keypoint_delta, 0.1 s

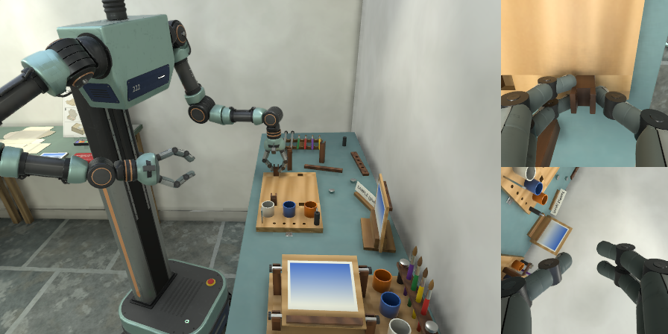R -208 456 857, 90 19 39, -5 -85 52, 26, tips 0 -22 146, 12 21 147, -12 21 147. L 67 709 1275, 3 100 -2, -99 3 16, 16, tips 0 17 144, 12 -16 146, -12 -16 146. Base. Camera 767, -3 48 88, 100 6 0

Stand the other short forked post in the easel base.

R502500500500505499500497503t500500500i500500500m500500500 L500515501512499497484500502t500470484i500525488m500526488 B500500500
